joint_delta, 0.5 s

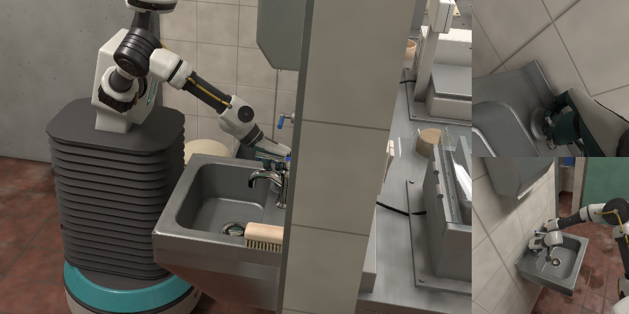R joints -13 143 98 -83 10 -157, 601 -340 158, 25 -27 -93, 94 30 16, 13, tips 15 34 124, 24 62 125, 6 62 124, -9 41 58, -21 40 52. Torso joints 164. Camera 711 -1674 1059, -15 84 -53, 98 20 3

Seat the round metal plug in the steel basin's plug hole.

R648423686245646739487t502513496i499492498m500495498r499501499l500502498
